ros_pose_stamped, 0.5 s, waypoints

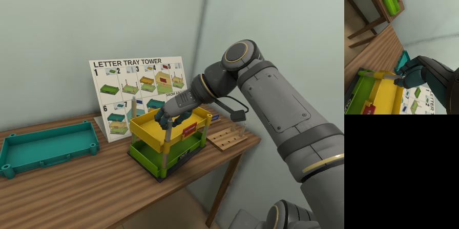R 393 70 204, 37 -26 -89, 50 86 -5, 9, tips 12 30 105, 18 52 105, 3 50 103. Camera 172 360 450, 52 -68 -51, -75 -66 12
pose: {position: {x: 0.3930, y: 0.0702, z: 0.2037}, orientation: {x: 0.248, y: 0.940, z: -0.083, w: 0.217}}
gripper: {position: 0.0086}
thumb: {thumb_x: 0.0123, thumb_y: 0.0298, thumb_z: 0.1051}
index: {index_x: 0.0180, index_y: 0.0517, index_z: 0.1046}
middle: {middle_x: 0.0032, middle_y: 0.0503, middle_z: 0.1034}

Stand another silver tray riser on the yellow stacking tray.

pose: {position: {x: 0.3930, y: 0.0702, z: 0.1987}, orientation: {x: 0.248, y: 0.940, z: -0.083, w: 0.217}}
gripper: {position: 0.0000}
thumb: {thumb_x: 0.0123, thumb_y: 0.0308, thumb_z: 0.1050}
index: {index_x: 0.0182, index_y: 0.0498, index_z: 0.1039}
middle: {middle_x: 0.0032, middle_y: 0.0493, middle_z: 0.1034}
